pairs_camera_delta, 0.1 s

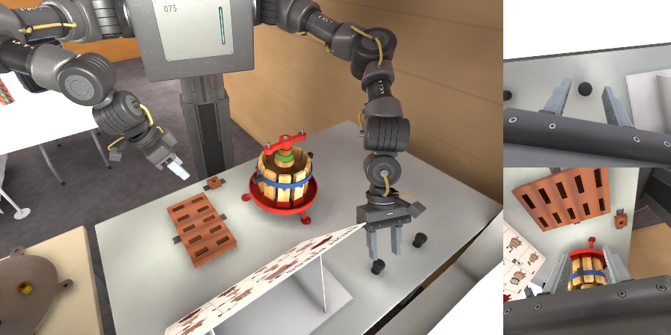R -187 1 688, 39 54 74, -49 -56 67, 50. L 323 205 639, 13 97 18, -98 16 -14, 50. Base. Camera 669, -3 -76 -65

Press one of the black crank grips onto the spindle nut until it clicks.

R: position x=+0 y=+0 z=+0 | L: position x=+1 y=+20 z=+4 rotation rx=-1.2 ry=-1.1 rz=-1.5 | base forward=+0 left=+0 turn_left=+0.0
